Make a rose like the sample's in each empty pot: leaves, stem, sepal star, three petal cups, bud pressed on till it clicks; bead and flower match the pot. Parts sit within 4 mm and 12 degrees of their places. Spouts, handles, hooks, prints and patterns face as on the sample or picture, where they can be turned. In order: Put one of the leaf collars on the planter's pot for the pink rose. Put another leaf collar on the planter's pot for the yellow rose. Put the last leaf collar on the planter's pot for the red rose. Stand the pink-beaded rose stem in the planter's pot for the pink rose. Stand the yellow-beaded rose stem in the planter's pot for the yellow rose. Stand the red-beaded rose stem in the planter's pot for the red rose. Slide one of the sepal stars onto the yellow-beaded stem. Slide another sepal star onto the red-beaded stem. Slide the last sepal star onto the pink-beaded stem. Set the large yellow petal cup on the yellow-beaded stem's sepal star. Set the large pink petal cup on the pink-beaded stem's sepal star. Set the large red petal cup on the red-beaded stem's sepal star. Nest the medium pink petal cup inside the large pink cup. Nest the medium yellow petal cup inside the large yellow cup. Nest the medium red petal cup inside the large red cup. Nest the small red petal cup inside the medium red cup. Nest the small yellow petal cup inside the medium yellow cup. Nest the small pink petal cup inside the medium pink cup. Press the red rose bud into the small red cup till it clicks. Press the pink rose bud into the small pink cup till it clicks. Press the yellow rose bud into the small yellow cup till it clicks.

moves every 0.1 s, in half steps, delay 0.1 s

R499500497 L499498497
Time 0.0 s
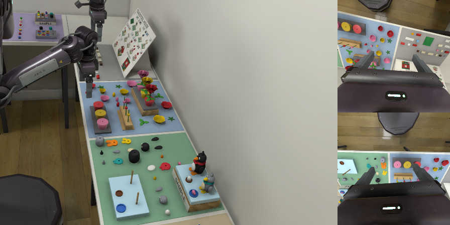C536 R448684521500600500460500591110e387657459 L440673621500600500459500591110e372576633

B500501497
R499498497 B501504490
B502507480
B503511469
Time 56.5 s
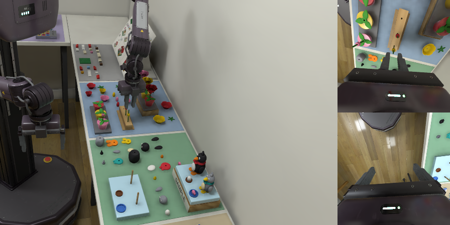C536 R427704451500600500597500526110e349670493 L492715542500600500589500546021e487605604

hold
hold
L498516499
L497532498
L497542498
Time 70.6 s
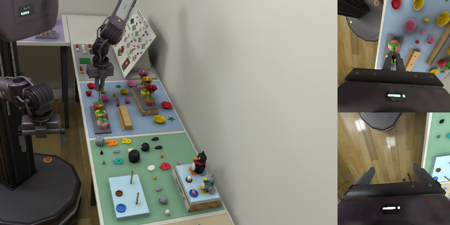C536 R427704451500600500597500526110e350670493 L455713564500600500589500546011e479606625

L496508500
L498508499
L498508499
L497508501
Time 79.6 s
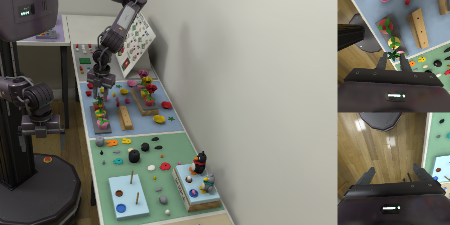C536 R427704451500600500597500526110e349670493 L459712545499600500597501475035e481620611

hold
hold
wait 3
L499502509
L500504519
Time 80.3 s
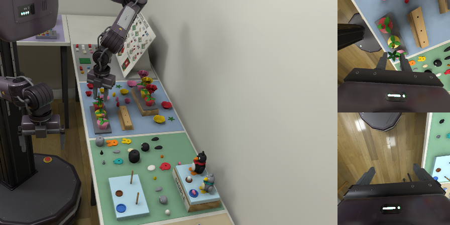C536 R427704451500600500597500526110e349670493 L459712544499600500597501475035e481620611

L500506522
L501506517
L500508507
L499508502
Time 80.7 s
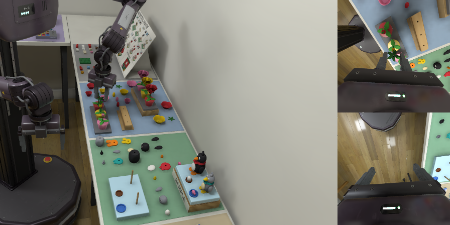C536 R427704451500600500597500526110e349670493 L460714548499600500597501475035e480619614

L498508499
L498510499
L497510501
L497508501
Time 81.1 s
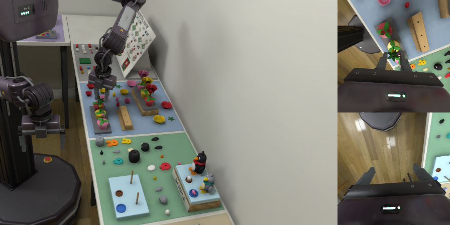C536 R427704451500600500597500526110e350670493 L460716548499600500597501475035e480620614

L497504501
hold
hold
L499510502e503496495
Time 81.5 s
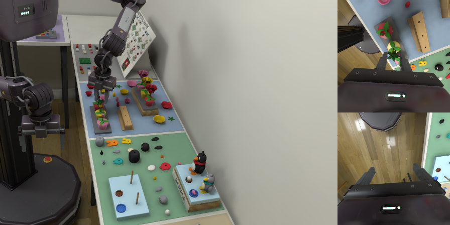C536 R427704451500600500597500526110e349670493 L460717548499600500597501475035e480621614

L499520502e502502494
L502520501
L500514500500500500509
L497506501
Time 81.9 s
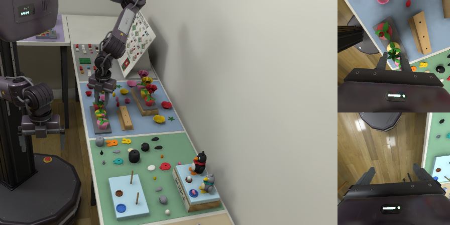C536 R427704451500600500597500526110e349670493 L460721549499600500597501475035e480621614

L497502501
hold
hold
hold
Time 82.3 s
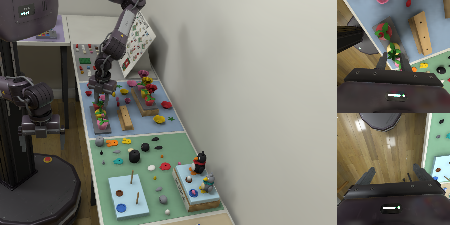C536 R427704451500600500597500526110e349670493 L460722549499600500597501475043e480622614

hold
hold
L500480504499498497500
L501462513499496497500
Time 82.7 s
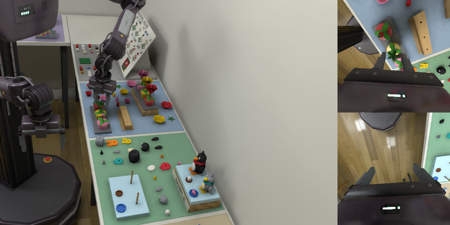C536 R427704451500600500597500526110e350670493 L460722549499600500597501475044e480622614

L503460540500486500500
L506468568501474503500
L510478585500468500500
L513488591500466500500
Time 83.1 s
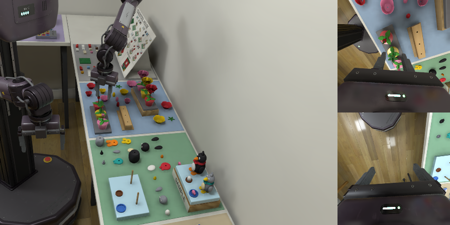C536 R427704451500600500597500526110e349670493 L461714557499600500599501486044e477616624

L512496596500466500500
L511502597500466500500
L511508597500466500500
L512514593500466500500
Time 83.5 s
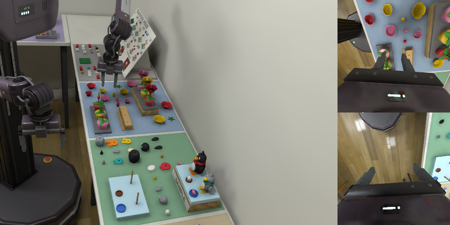C536 R427704452500600500597500526110e350670493 L464713578499600500599501512044e464607643

L512520593500466500500
L513526591500466500500
L512532593501466498500
L512538593501468498500
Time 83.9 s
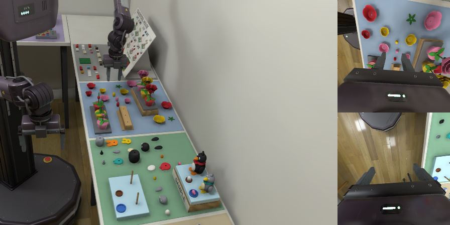C536 R427704451500600500597500526110e350670493 L467718599499600500593501537044e452598653

L510546585500470500500
L509550572500472500500
L507544556500476500500
L505536544500482500500
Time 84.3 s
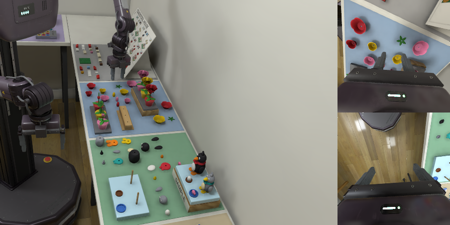C536 R427704451500600500597500526110e350670493 L470728617499600500582501558044e450596654

L502528530501490498500
L501520517501494498500
L497510508
L497504501500500500500
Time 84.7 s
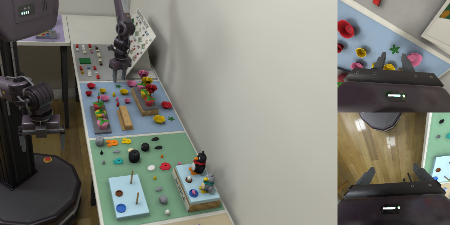C536 R427704451500600500597500526110e350670493 L471735625500600500576500566044e451598653

hold
hold
hold
L497510501
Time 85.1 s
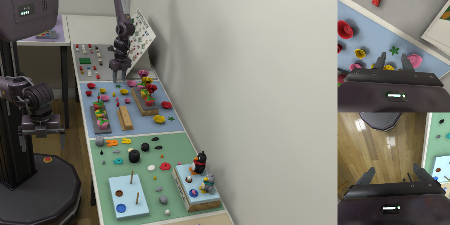C536 R427704451500600500597500526110e350670493 L471735625499600500575501566044e452598653

L497524501500502500500
L497534501
L497534498500502500500
L497526498
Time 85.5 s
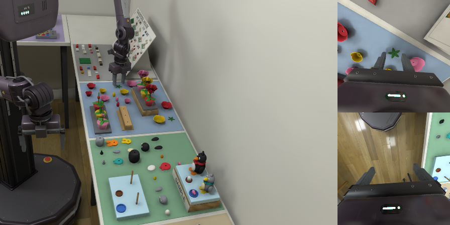C536 R427704451500600500597500526110e350670493 L471741625499600500576501565044e454602651

L498514499
L497506501
hold
hold
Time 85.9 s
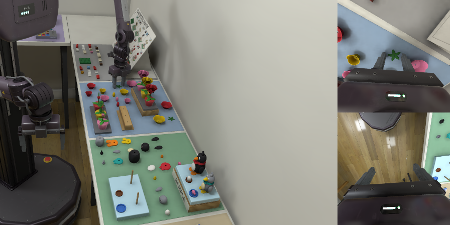C536 R427704451500600500597500526110e350670493 L471744625500600500576500564044e456605650

L496500500500500500497
hold
hold
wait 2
L496500500500500500497
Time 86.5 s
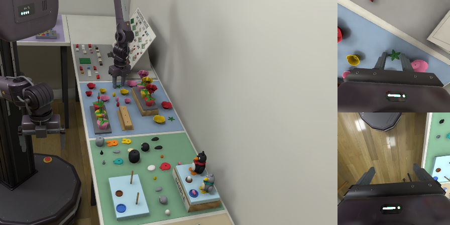C536 R427704451500600500597500526110e350670493 L471744625500600500576500564041e456605650

hold
L496500500500500500497
hold
L497500501499500502497
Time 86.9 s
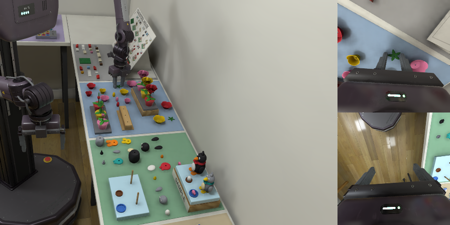C536 R427704451500600500597500526110e350670493 L471744625500600500576500564036e456605650

hold
hold
hold
hold
L497480498
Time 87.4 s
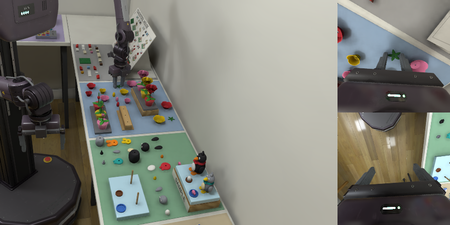C536 R427704451500600500597500526110e350670493 L471744625500600500576501564035e456605650

L496458495
L495438482501502498500
L491426466501504498500
L486426448500504500500
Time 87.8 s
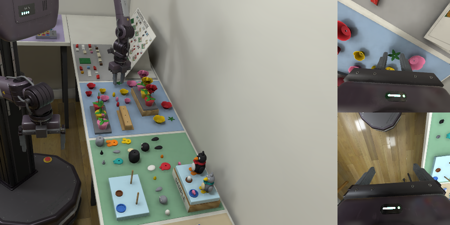C536 R427704452500600500597500526110e350670493 L471737623500600500577500564035e452599653

L483432437500506500500
L483440430500506500500
L480450423500506500500
L478462415500508500500
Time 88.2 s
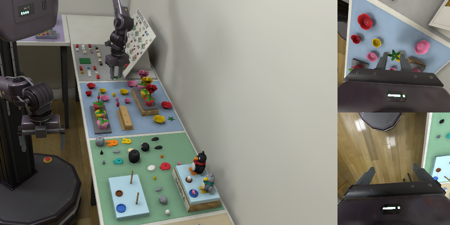C536 R427704451500600500597500526110e350670493 L468722610500600500579500561035e449594655

L477474409500508500500
L477480409500508500500
L476482408500508500500e556542457
L476486408500508500500
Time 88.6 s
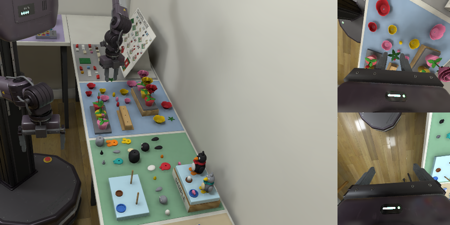C536 R427704451500600500597500526110e350670493 L463715591500600500583500556035e455600651

L479488411500508500500
L476492418501506503500
L480492428500506500500
L484494443500506500500
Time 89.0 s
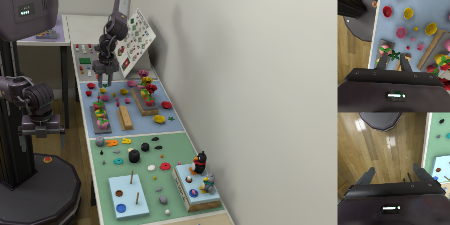C536 R427704451500600500597500526110e350670493 L459713570499600500586501551035e470612635

L488496456500504500500e530518453
L491498470
L493500481500502500500
L494500491
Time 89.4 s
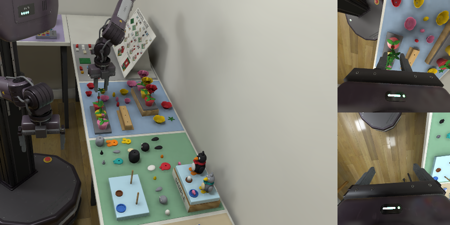C536 R427704451500600500597500526110e349670493 L457712562500600500587500549035e475615628

L497500498
hold
L498498499
hold
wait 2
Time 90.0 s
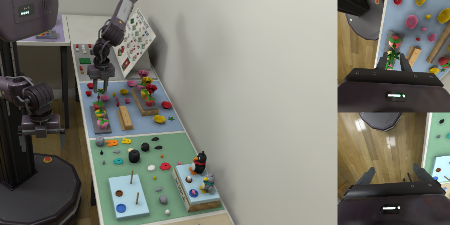C536 R427704451500600500597500526110e350670493 L456712560499600500588501548035e475615627

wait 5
L492502509
L488504516
L488506516
L491508511
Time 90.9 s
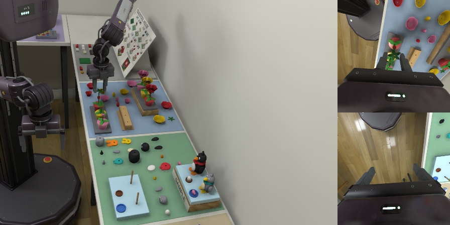C536 R427704451500600500597500526110e350670493 L455713562499600500588500548035e474615628

L494508506
L496508502
L498510499
L498510499
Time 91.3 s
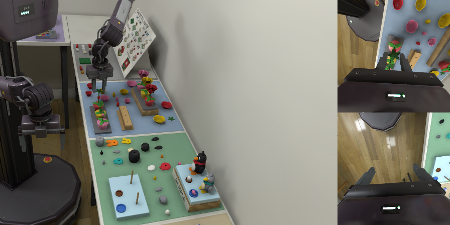C536 R427704451500600500597500526110e350670493 L454715564499600500588501548035e474615629

L498508499
L497506501
L497504501
hold
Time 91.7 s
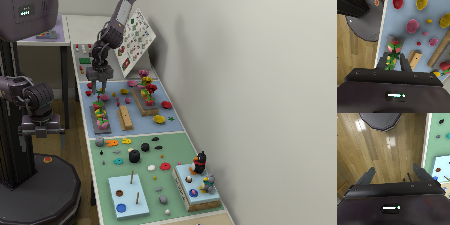C536 R427704451500600500597500526110e350670493 L454717564499600500588501548035e474616629

hold
hold
L497510501
L497520501
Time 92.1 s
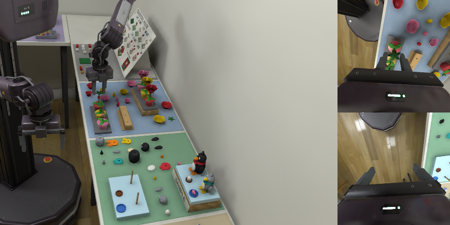C536 R427704451500600500597500526110e350670493 L454718564499600500588501548035e473617629

L498520503
L499514502498500499509
L497508501
L497502501
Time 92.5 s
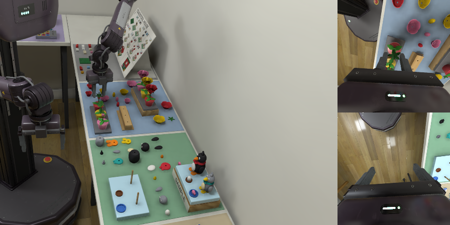C536 R427704451500600500597500526110e350670493 L454721564500600500588501548035e473618629

hold
hold
hold
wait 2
L500480500
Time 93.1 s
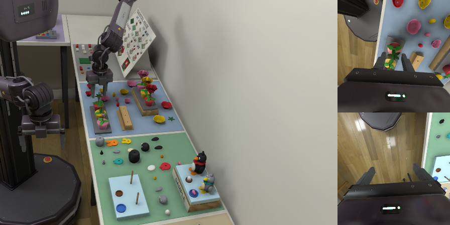C536 R427704451500600500597500526110e350670493 L454722564500600499588501548044e473618629

L507458500
L529448499
L554446501
L573450504
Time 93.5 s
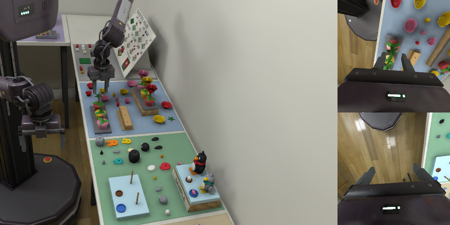C536 R427704451500600500597500526110e350670493 L457714564500600499588500548044e473614631

L585460504502498501500
L595472504e507476500
L599480504
L596488502
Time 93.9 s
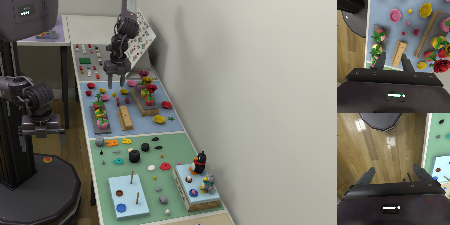C536 R427704451500600500597500526110e350670493 L476706565499600500587501549044e473608633

L590494503
L588496504499498497500
L588496504
L593498503
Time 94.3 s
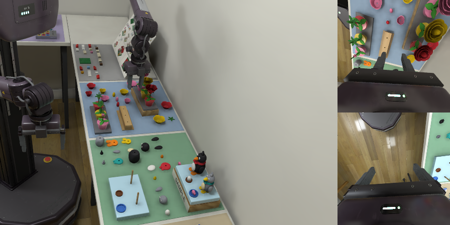C536 R427704451500600500597500526110e349670493 L497704566499600500587501549044e475607631

L599502501
L600508503500498500500e529502447
L600514503
L595520504501498498500
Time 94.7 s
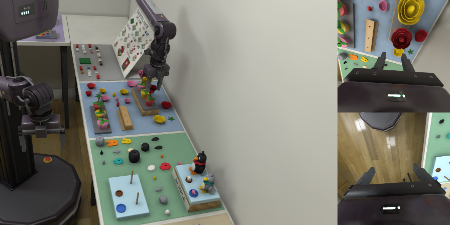C536 R427704451500600500597500526110e349670493 L519705567499600499587501550044e480608622

L584526506
L566524504
L548522502
L532518502
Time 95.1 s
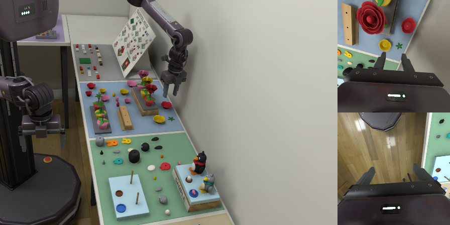C536 R427704451500600500597500526110e349670493 L538711568499600500586501551044e484611609

L518512502
L507506500
hold
L498498499
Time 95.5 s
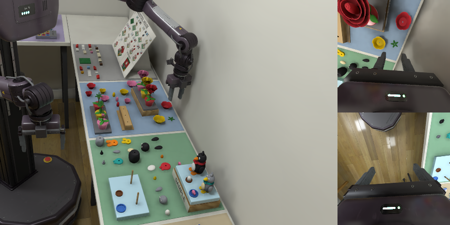C536 R427704451500600500597500526110e349670494 L543714568499600500586501551044e485613602

L497498501
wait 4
L496496500
hold
L496496500
hold
hold
L496498500
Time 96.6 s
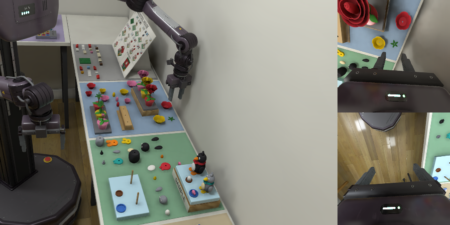C536 R427704451500600500597500526110e349670494 L543714568499600500586501551044e485613602

R498508499e505510496 L496506500e502508494
R498524499e505526496 L496522500e503524492
R497540501e504538498 L496538500e501540491
R497548501e503542499 L497548498e500548488
